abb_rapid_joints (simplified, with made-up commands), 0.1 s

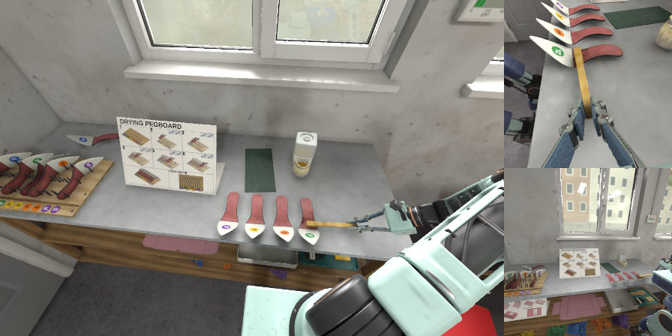R joints 55 65 5 90 31 64 9, 385 -204 32, 10 72 -69, 98 4 18, 13. Torso joints 408. Base. Head 6 49. Camera -2 143 762, 66 7 -75, 10 -99 0
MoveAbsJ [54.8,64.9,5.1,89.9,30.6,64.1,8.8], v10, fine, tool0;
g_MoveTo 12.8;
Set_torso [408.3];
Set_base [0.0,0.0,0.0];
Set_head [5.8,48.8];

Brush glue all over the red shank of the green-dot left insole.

MoveAbsJ [54.9,64.6,4.8,89.7,30.4,64.4,9.0], v150, fine, tool0;
g_MoveTo 9.3;
Set_base [0.0,0.1,0.0];
Set_head [5.6,48.7];
